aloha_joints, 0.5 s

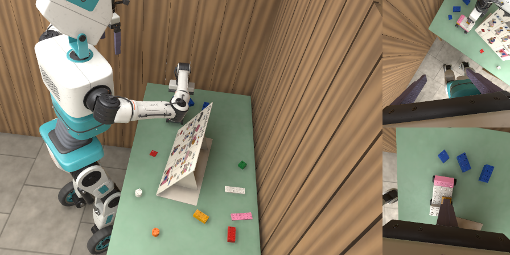R joints 70 15 -79 67 -110 88 4, 544 -85 834, 0 0 -100, 73 -68 0, 0. L joints 112 35 -60 119 -51 115 -82, 272 137 1195, 0 0 -100, 0 -100 0, 128. Torso joints 385. Base. Camera -368 -1122 2182, 48 48 -74, 79 -61 11
[1.947, 0.608, -1.051, 2.069, -0.887, 2.005, -1.437, 1.00, 1.230, 0.264, -1.382, 1.169, -1.915, 1.528, 0.062, 0.00, 0.385, 0.000, 0.000, 0.000]

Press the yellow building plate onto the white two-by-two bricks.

[1.943, 0.605, -1.054, 2.059, -0.894, 2.008, -1.445, 1.00, 1.207, 0.251, -1.395, 1.128, -1.925, 1.497, 0.041, 0.00, 0.384, 0.000, 0.000, 0.000]
